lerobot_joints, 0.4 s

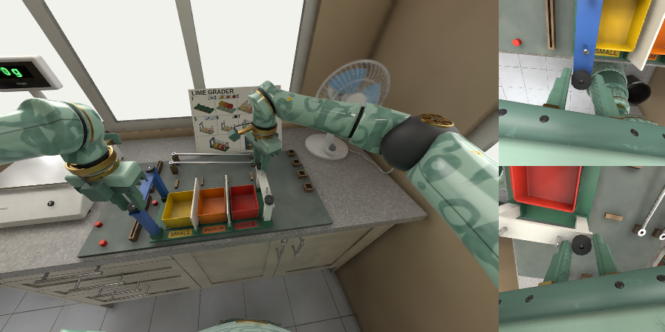R joints 94 9 -90 70 -124 107 83, 525 -15 156, 1 2 -100, 82 57 2, 31. L joints 104 72 -95 133 132 -111 -81, 336 291 190, 0 -1 -100, 5 -100 1, 31. Torso joints 401. Base. Camera 128 4 532, 72 3 -70, 4 -100 0
{"right_j1.pos": 93.8, "right_j2.pos": 8.6, "right_j3.pos": -90.3, "right_j4.pos": 70.4, "right_j5.pos": -124.5, "right_j6.pos": 107.0, "right_j7.pos": 83.1, "right_grip.pos": 28, "left_j1.pos": 104.3, "left_j2.pos": 72.0, "left_j3.pos": -95.1, "left_j4.pos": 132.7, "left_j5.pos": 131.6, "left_j6.pos": -110.7, "left_j7.pos": -80.9, "left_grip.pos": 28, "t1.pos": 400.8, "forward.pos": 0.0, "left.pos": 0.0, "turn_left.pos": 0.0}

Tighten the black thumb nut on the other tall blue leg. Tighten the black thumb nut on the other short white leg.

{"right_j1.pos": 96.2, "right_j2.pos": 8.5, "right_j3.pos": -94.7, "right_j4.pos": 70.1, "right_j5.pos": -118.2, "right_j6.pos": 102.8, "right_j7.pos": 32.8, "right_grip.pos": 28, "left_j1.pos": 108.7, "left_j2.pos": 72.0, "left_j3.pos": -100.0, "left_j4.pos": 132.9, "left_j5.pos": 130.8, "left_j6.pos": -108.3, "left_j7.pos": -30.3, "left_grip.pos": 28, "t1.pos": 401.7, "forward.pos": 0.0, "left.pos": 0.0, "turn_left.pos": 0.0}
